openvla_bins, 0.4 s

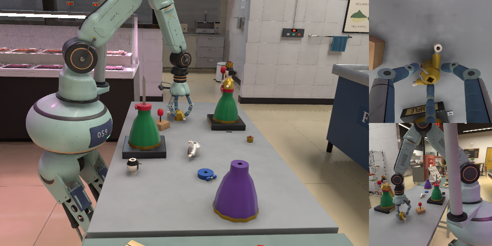R -26 -48 1455, -3 94 34, 68 -23 69, 52, tips 0 -35 146, 29 17 146, -29 17 146. Base. Camera 476, 3 -94 -33

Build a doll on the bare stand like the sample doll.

128 132 130 128 128 128 100 128 120 131 138 134 132 118 134 132 128 128 128
